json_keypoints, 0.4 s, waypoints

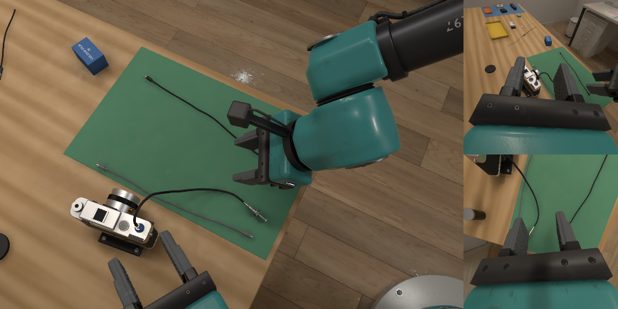R 757 -113 146, 64 11 -76, 27 -96 8, 45. L 815 77 272, 76 -63 -15, -64 -76 -10, 47. Camera 711 102 712, 12 -36 -93, -95 -32 0
{"right": {"points": [680.5, -126.8, 238.1, 747.9, -82.0, 143.7, 765.6, -144.3, 149.2]}, "left": {"points": [723.5, 152.7, 289.8, 793.6, 52.1, 268.1, 836.7, 102.9, 275.0]}}

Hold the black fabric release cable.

{"right": {"points": [742.8, -95.7, 180.6, 797.6, -43.9, 81.8, 825.6, -102.2, 88.1]}, "left": {"points": [770.9, 161.8, 179.7, 823.2, 50.1, 170.2, 869.8, 87.9, 170.7]}}
